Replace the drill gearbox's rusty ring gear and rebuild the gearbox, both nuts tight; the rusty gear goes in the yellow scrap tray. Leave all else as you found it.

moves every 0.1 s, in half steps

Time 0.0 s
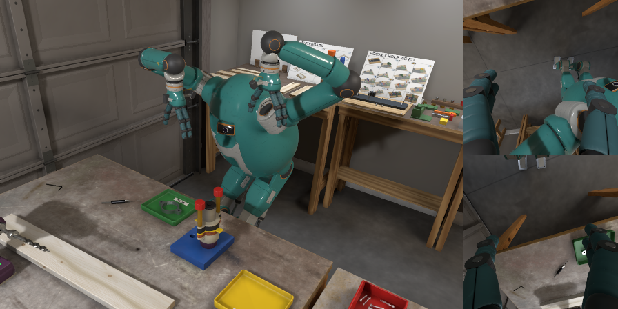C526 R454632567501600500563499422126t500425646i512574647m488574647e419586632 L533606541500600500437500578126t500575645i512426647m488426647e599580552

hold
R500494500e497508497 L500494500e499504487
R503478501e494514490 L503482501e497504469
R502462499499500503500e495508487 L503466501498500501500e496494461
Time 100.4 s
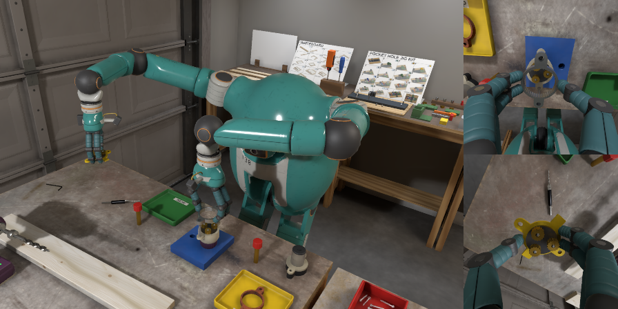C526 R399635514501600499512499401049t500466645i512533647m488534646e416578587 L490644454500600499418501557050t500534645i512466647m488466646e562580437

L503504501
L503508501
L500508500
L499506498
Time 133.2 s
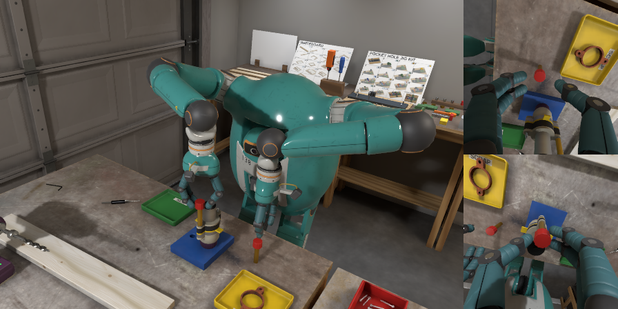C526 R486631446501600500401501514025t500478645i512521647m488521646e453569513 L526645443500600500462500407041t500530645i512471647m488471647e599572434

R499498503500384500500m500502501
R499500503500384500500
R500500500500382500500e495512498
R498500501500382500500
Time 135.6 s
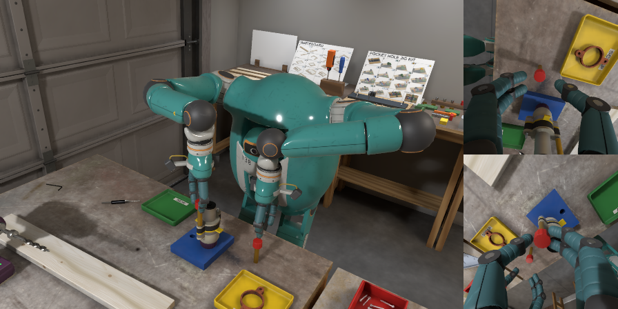C526 R485631445501600501467500594021t500480645i512519647m488518647e450583511 L526645443500600500462500407041t500530645i512471647m488471647e599572434

Rt500504500i500495500m500499499
Rt500501500i500498499m500498499
R499500498500500500500t500507497i500494497m500492497
Rt500513494i500489495m500487495
R500500500t500512495i500490496m500489496
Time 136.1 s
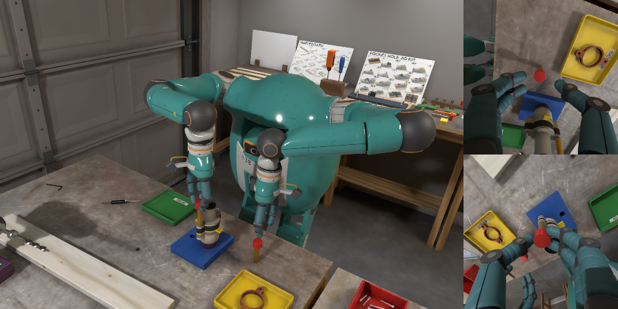C526 R485631446501600501461500592015t500483644i512516646m488516646e450583511 L526645443500600500462500407041t500530645i512471647m488471647e599572434

R500498500500506500500t500513494i500489496m500487495
R500498500500532500500t500514494i500489496
R499498498500562500500i500488496m500487495e501492502
R497498499500590500500t500515494
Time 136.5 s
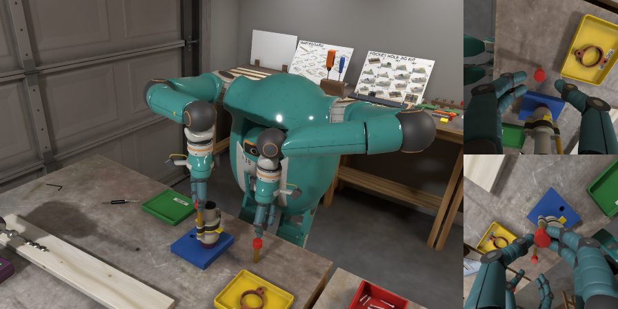C526 R485631446501600501493499600015t500484644i512516646m488516646e450583511 L526645443499600500462500407041t500530645i512471647m488471647e599572434

R498498501498608501500
R498500501501616502500t500516493i500487495m500485495e499490503
R498500501500618500500
R498500501500618500500
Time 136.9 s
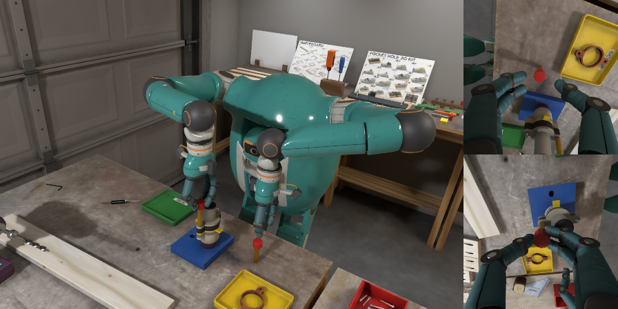C526 R485631446501600500572499569014t500483644i512516646m488515646e450581511 L526645443500600500462500407041t500530645i512471647m488471647e599572434

R498500501500618500500e499490503
R499500503501616502500
R499500503501616502500
R499500503500620500500e499490503
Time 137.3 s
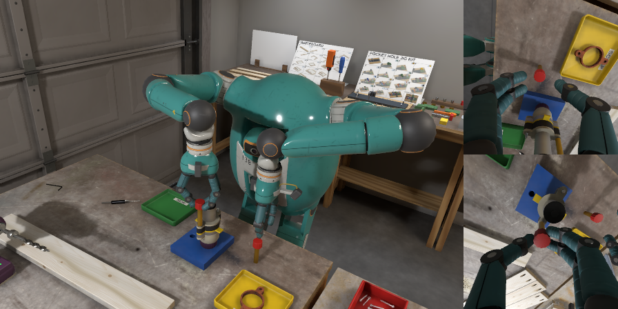C526 R485631446500600500600500499014t500483645i512516646m488515646e450580512 L526645443500600500462500407041t500530645i512471647m488471647e599572434

R499500503500618500500
R502500503500616500500
R502500503500618500500e501488502
R502500503501618502500
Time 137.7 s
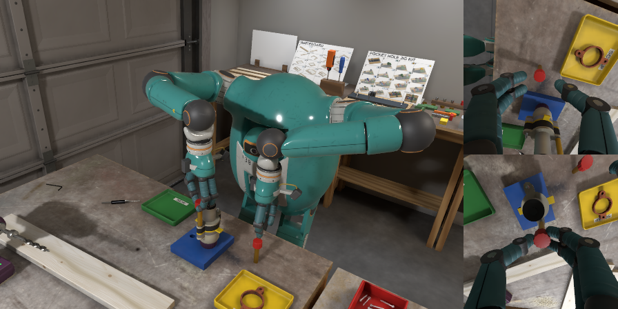C526 R485631446501600500553500415014t500483644i512516646m488515646e450577513 L526645443500600500462500407041t500530645i512471647m488471647e599572434

R503500501501616502500
R503500501500618500500e503486501
R503500501500618500500
R503500501500616500500
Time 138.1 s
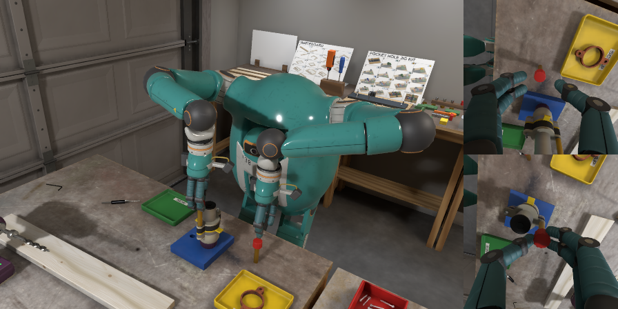C526 R485631446500600500478500402014t500483644i512516646m488515646e450575513 L526646443500600500462500407041t500530645i512471647m488471647e599572434

R503500501500616500500e505484502
R503500501500618500500
R503500498500620500500
R502500499500618500500e509484500
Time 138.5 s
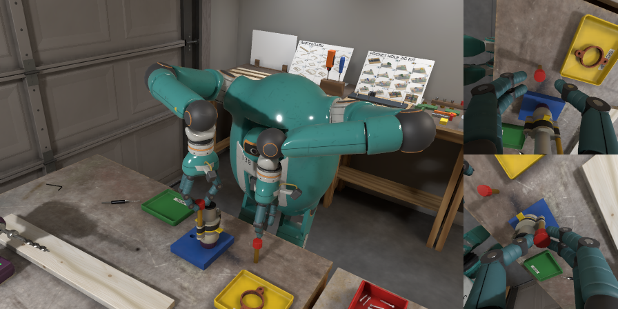C526 R485631446501600500406501466014t500483644i512516646m488515646e451572513 L526645443500600500462500407041t500530645i512471647m488471647e599572434

R502500499500618500500
R501500497500618500500
R501500497500614500500e509484500
R499500498501600502500
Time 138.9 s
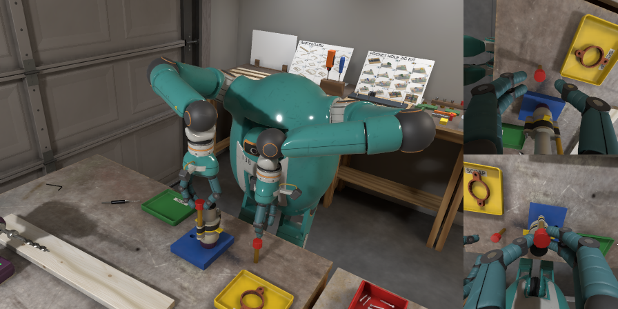C526 R485631446501600500413500549014t500483644i512516646m488515646e453568513 L526646443500600500462500407041t500530645i512471647m488471647e599572434

R499500498500580500500t500513495i500491497m500489496
R500500500500546500500t500504499i500497499m500496499
R500500500500508500500t500499500i500501500m500501500
R500502500500470500500t500498500i500502500m500502500
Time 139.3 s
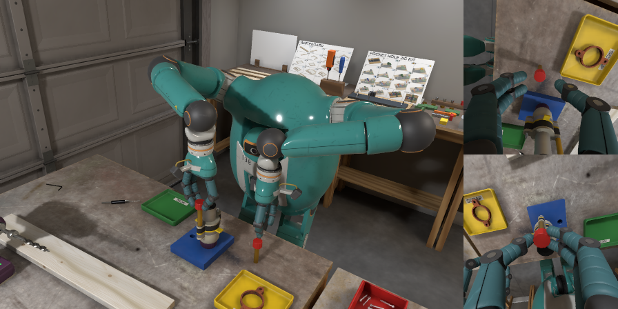C526 R485631446501600501427500568017t500482645i512517646m488516647e454567513 L526645443500600500462500407041t500530645i512471647m488471647e599572434

R501502502500438500500t500497500i500503500m500503500e497504499
R501500502500410500500t500496500i500504500m500504500
R500498500499390498500
R498500501499382498500t500499500m500504500e491516500
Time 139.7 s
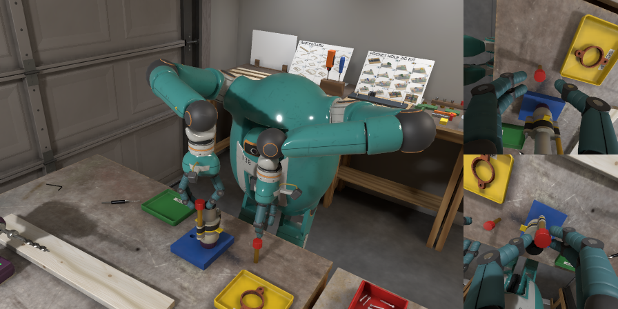C526 R486631446501600500400501503025t500478645i512521646m488520647e453570513 L526645443500600500462500407041t500530645i512471647m488471647e599572434

R499500503500382500500t500499500m500503500
R499500503500384500500t500499500i500501500
R500502500500382500500t500498500i500501500e493514499
R498500501500384500500
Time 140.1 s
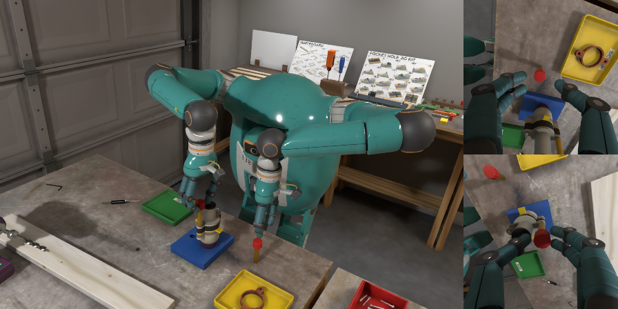C526 R485631446500600500434500425028t500477645i512522646m488523647e451573513 L526646443500600500462500407041t500530645i512471647m488471647e599572434

R498498501502384499500
R498500501501382497500i500501500e496512500
R498500501499384498500
R497500499500382500500
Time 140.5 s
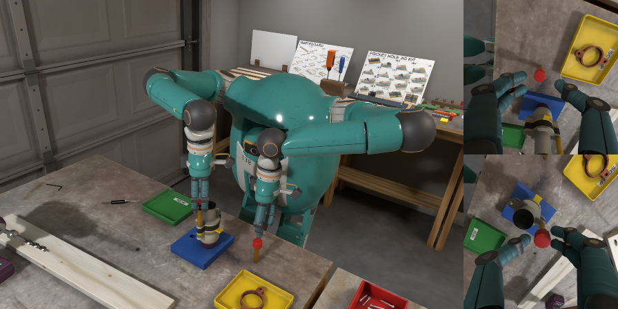C526 R485631447501600500517500401029t500476645i512523646m488523647e450576513 L526645443499600500462500407041t500530645i512471647m488471647e599572434

R497502499500382500500
R499500498500380500500e499508498
R499500498500382500500
R499498498500382500500
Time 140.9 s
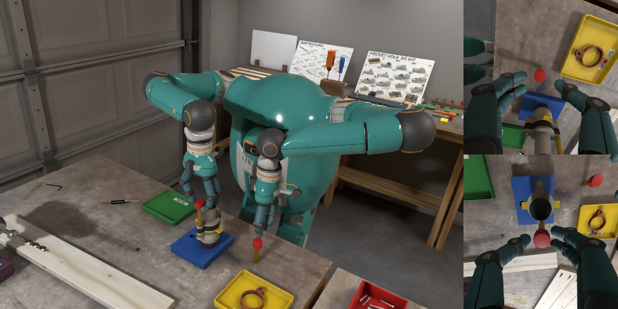C526 R485631446500600500587500451029t500476645i512523646m488523647e450578512 L526645443500600500462500407041t500530645i512471647m488471647e599572434

R499500498500384500500e499508498
R501500497500382500500
R501502497502382499500
R501500497502382499500e502508499
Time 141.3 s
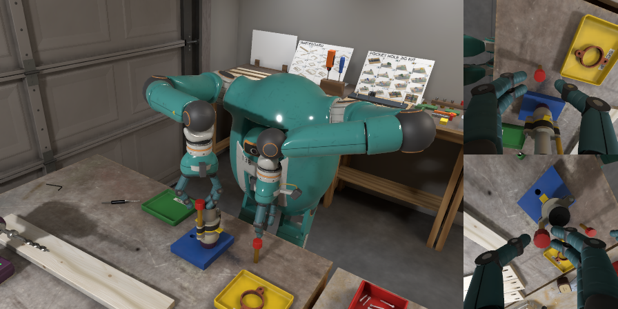C526 R485631446501600501593499537029t500476645i512523646m488523647e450581511 L526645443500600500462500407041t500530645i512471647m488471647e599572434

R502500499499384498500
R502500499499382498500
R502502499500382500500e501504497
R502500499500384500500
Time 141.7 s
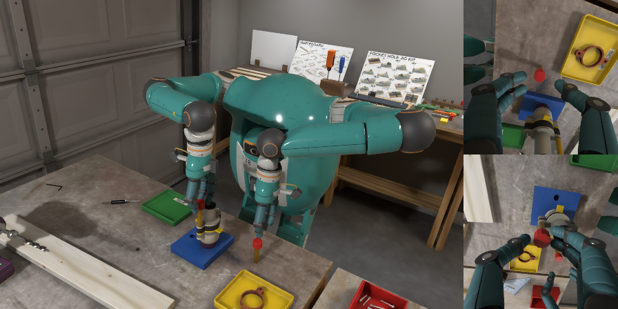C526 R485631446501600501530499595029t500476645i512523646m488523647e450582511 L526646443500600500462500407041t500530645i512471647m488471647e599572434

R502498499500386500500t500503500i500496500m500495499
R502498499500400500500t500504500
R501500502500420500500i500496500m500495500
R501502502500454500500t500504500i500496500m500496500e499498503
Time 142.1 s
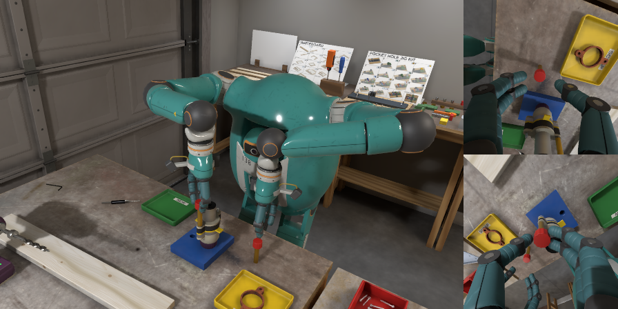C526 R485631446500600501463499593021t500480645i512519646m488518646e450584510 L526645443500600500462500407041t500530645i512471647m488471647e599572434

R500500500t500504500i500496500m500496500
Rt500504500i500496500
Rt500502499i500498499
R500500500500506500500t500509496i500493497m500492497
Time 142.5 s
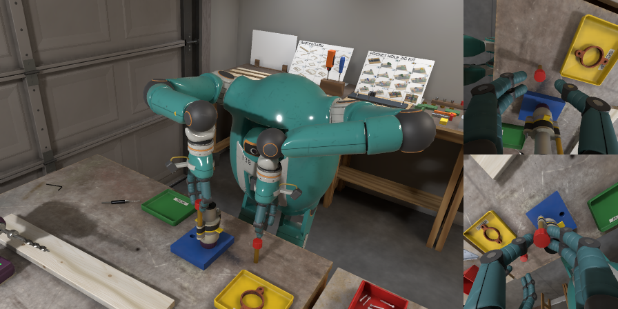C526 R485631446500600501462499592018t500482645i512517646m488517647e450583511 L526645443500600500462500407041t500530645i512471647m488471647e599572434

R499500498500532500500t500515493i500488495m500487495
R499500498500562500500t500517492i500487495m500485494
R497500499500590500500t500517493i500487495
R497500499498608501500e497490504
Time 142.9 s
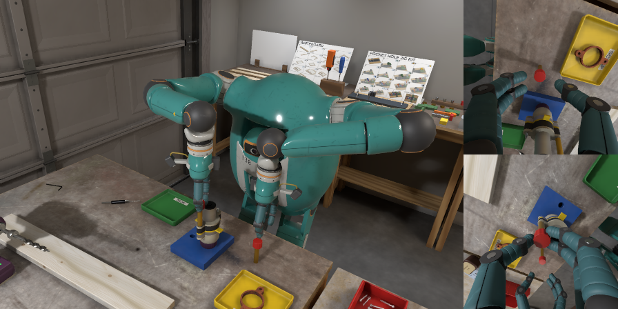C526 R485631446501600501514499599014t500484644i512516646m488515646e450583511 L526645443500600500462500407041t500530645i512471647m488471647e599572434

R498500501498616501500
R498500501500618500500
R498500501500618500500e499490503
R499500503501618502500
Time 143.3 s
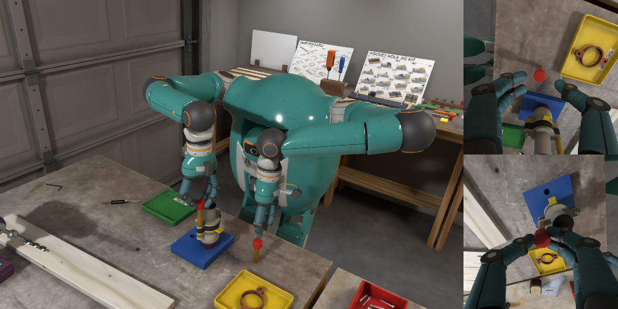C526 R485631446500600500585500552014t500484644i512516646m488515646e450581511 L526645443500600500462500407041t500530645i512471647m488471647e599572434

R499500503500618500500
R499500503500618500500e499490503
R499500503500618500500
R502500503501616502500
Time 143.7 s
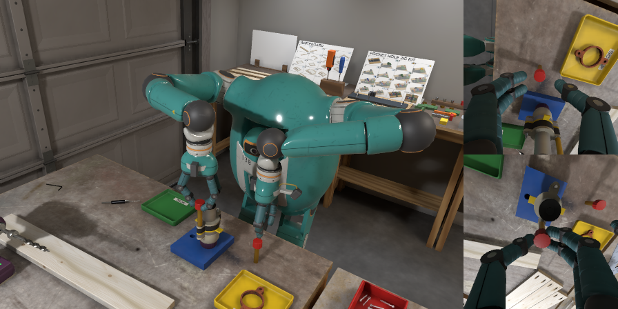C526 R484631446501600500594500466014t500484644i512516646m488515646e450579512 L526645443500600500462500407041t500530645i512471647m488471647e599572434

R502500503500618500500e501488502
R502500503500618500500
R502500503500618500500
R503500501500618500500e503486501
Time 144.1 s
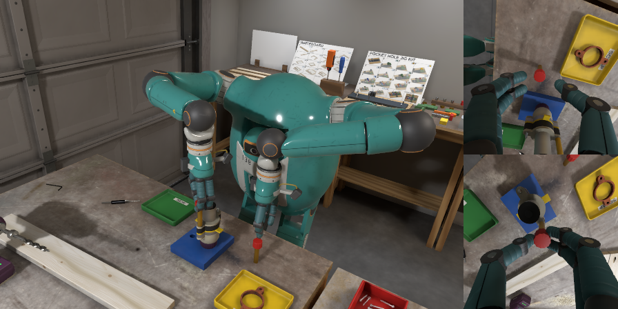C526 R485631446501600500533500406014t500484644i512516646m488515646e450577513 L526645443500600500462500407041t500530645i512471647m488471647e599572434

R503500501500618500500
R503500501500618500500
R503500501501616502500e507486501
R504500500501616502500
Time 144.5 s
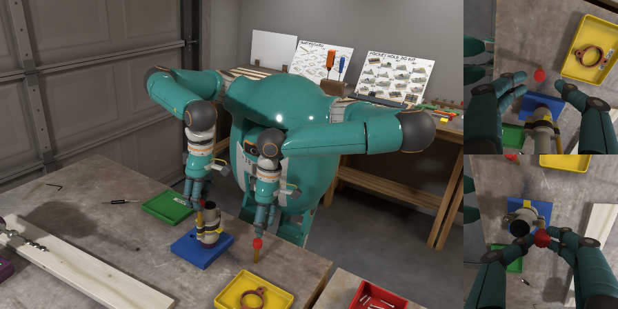C526 R485631446500600500457500410014t500484644i512516646m488515646e451574513 L526645443500600500462500407041t500530645i512471647m488471647e599572434

R503500498500618500500
R502500499500618500500e505484502
R502500499500618500500
R501500497500618500500
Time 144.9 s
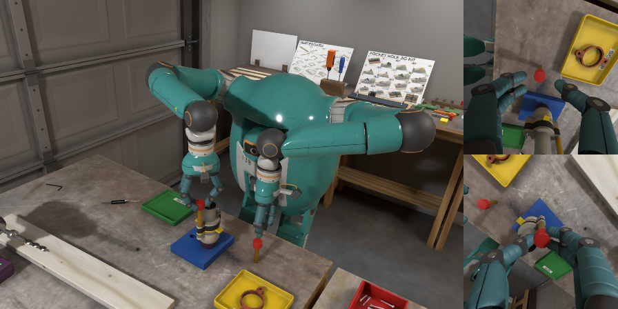C526 R485631446500600500403501476014t500484644i512516646m488515646e452571513 L526646443500600500462500407041t500530645i512471647m488471647e599572434

R501500497500618500500e507482501
R499502498500614500500
R499500498501598502500
R499500498501578502500t500512495i500490497m500489496
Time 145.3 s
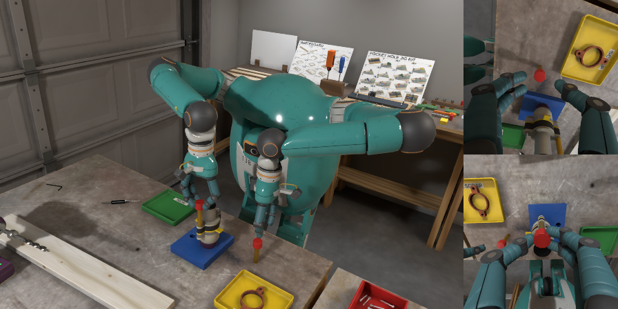C526 R486631446500600501421500562014t500484644i512516646m488515646e453568513 L526645443500600500462500407041t500530645i512471647m488471647e599572434

R500500500500544500500t500504499i500497499m500496499
R500500500500510500500t500499500i500501500m500501500
R500502500500470500500t500498500i500502500m500502500e501500502
R501502502500438500500t500497500i500503500m500503500
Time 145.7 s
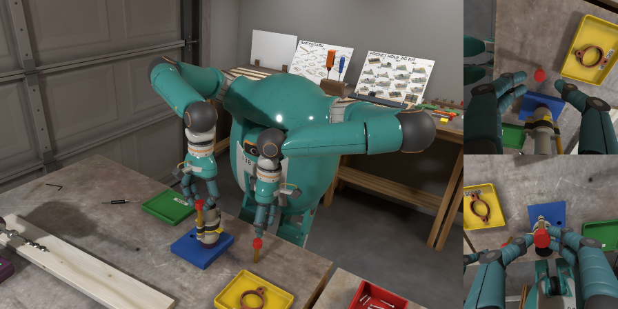C526 R485631446500600500419500558019t500481645i512518646m488517646e454568513 L526645443499600500462500407041t500530645i512471647m488471647e599572434

R501500502500410500500t500497500i500503500m500503500
R501502502499392498500i500503500m500503500
R500500500499384498500i500502500m500504500e491512500
R498498501500384500500t500498500
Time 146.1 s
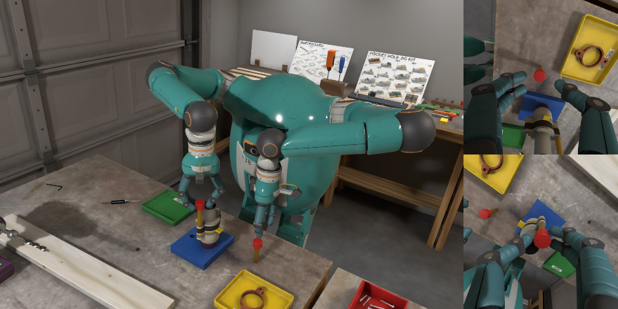C526 R486631446501600500402501482025t500479645i512521646m488521646e452571513 L526646443500600500462500407041t500530645i512471647m488471647e599572434

R499498503500384500500i500501500
R499500503499382498500t500498500i500501500
R498502501500382500500m500501500e496512500
R498500501500382500500
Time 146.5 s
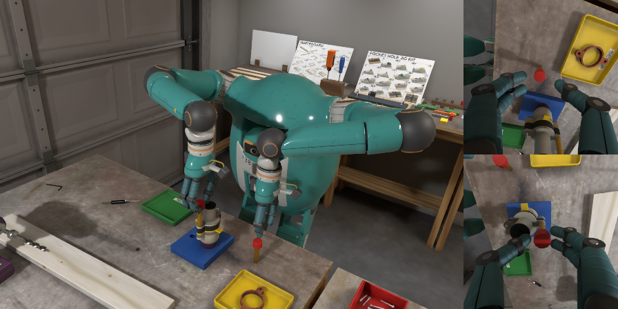C526 R485631446500600500452500412028t500477645i512522646m488523647e451574513 L526645443500600500462500407041t500530645i512471647m488471647e599572434

R498498501500382500500i500501500
R498502501502382499500e496512497
R499502498502382499500
R499500498500382500500
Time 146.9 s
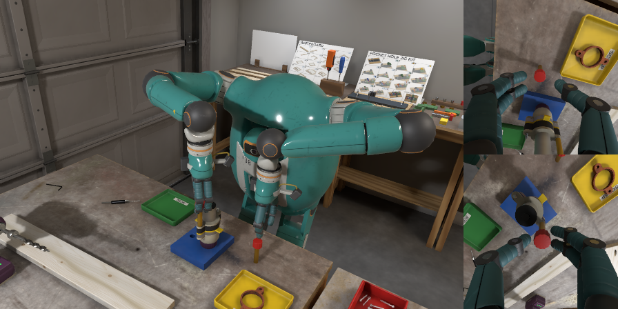C526 R485631446501600501538501408029t500476645i512523646m488523647e450577512 L526646443500600500462500407041t500530645i512471647m488471647e599572434

R497498499499382498500e498508501
R497500499500382500500
R499500498500382500500
R499502498500382500500
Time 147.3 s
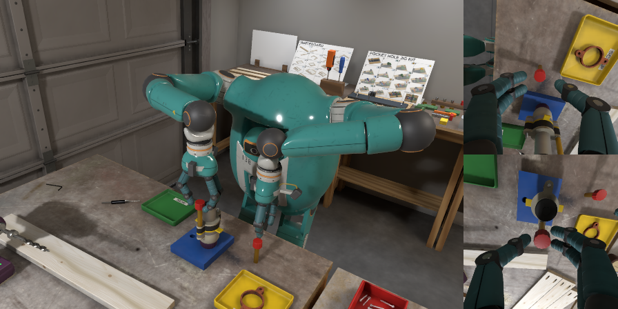C526 R485631446501600500596500471029t500476645i512523646m488523647e450579512 L526645443500600500462500407041t500530645i512471647m488471647e599572434

R501500497500382500500e499506498
R501500497500380500500
R501500497500384500500
R501498497500382500500e502504499
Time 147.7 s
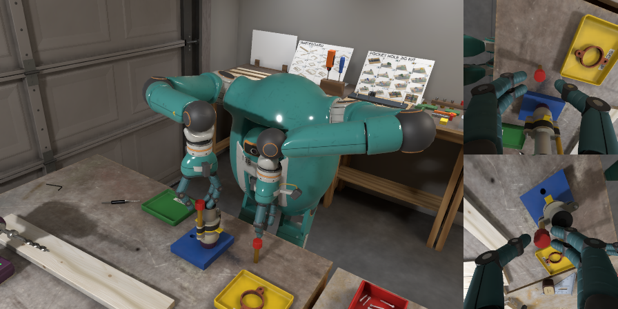C526 R485631446500600500582500557029t500476645i512523646m488523647e450582511 L526645443500600500462500407041t500530645i512471647m488471647e599572434

R502500499502382499500
R502500499502382499500
R502502499499382498500e500506500
R502500499499384498500t500503500i500497500m500496500
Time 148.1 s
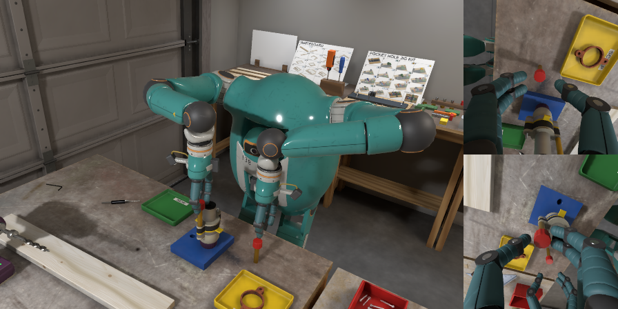C526 R485631445501600500508500600029t500477645i512523646m488523647e450583511 L526645443500600500462500407041t500530645i512471647m488471647e599572434

R503498501500400500500i500496500m500495500
R503502501500422500500t500504500m500495500
R500500500500456500500t500504500i500496500m500495500
Ri500496500m500495500
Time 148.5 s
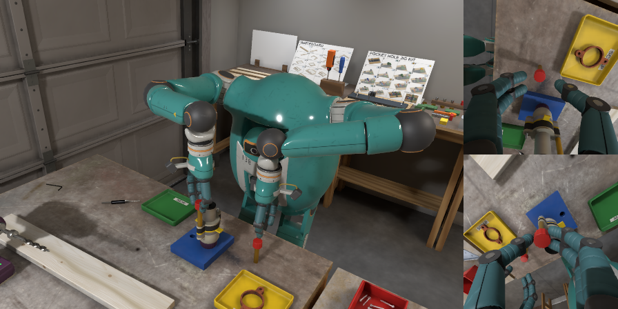C526 R485631446501600501461499592019t500481645i512518646m488517647e450584511 L526645443500600500462500407041t500530645i512471647m488471647e599572434

R500500500t500503501i500496501m500499500
Rt500499500i500501500
Rt500509497i500494498m500492497
R500502500500506500500t500520490i500485493m500483493
R500500500500518500500t500529484i500477489m500475489
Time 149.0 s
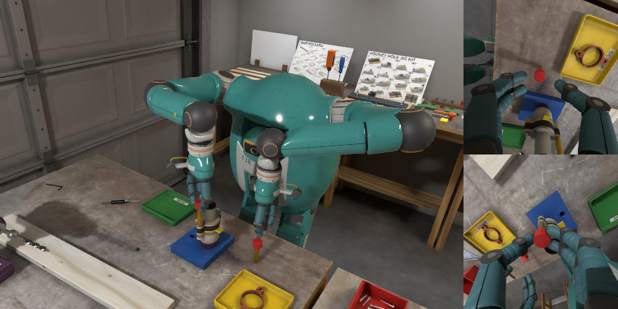C526 R485631446500600501463499593015t500483645i512516646m488516646e450584511 L526645443500600500462500407041t500530645i512471647m488471647e599572434

R500500500500556500500i500477490m500476489e497492502
R498498501500596500500t500528484m500476489
R498498501498614501500t500528485
R498498501498616501500e500490504
